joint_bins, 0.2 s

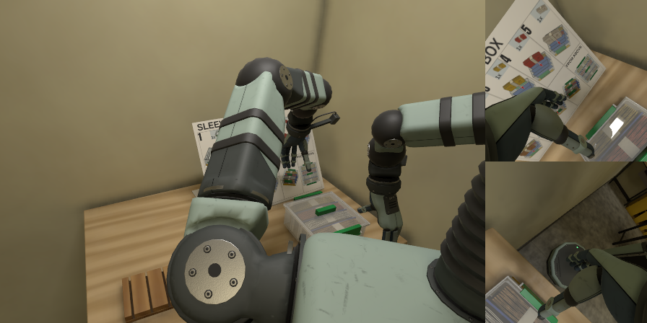R joints 125 1 59 93 68 -42 139, 444 -36 123, 34 24 -91, -72 -55 -42, 81, tips 13 -10 103, 18 89 104, 3 90 105, -11 89 103. L joints 124 5 32 63 48 -37 8, 623 151 161, -25 -28 -93, -78 -51 37, 81, tips 13 10 103, 18 -88 104, 3 -89 106, -11 -90 102. Torso joints 643. Base. Camera -138 148 584, 85 19 -49, 24 -97 3

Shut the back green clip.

done
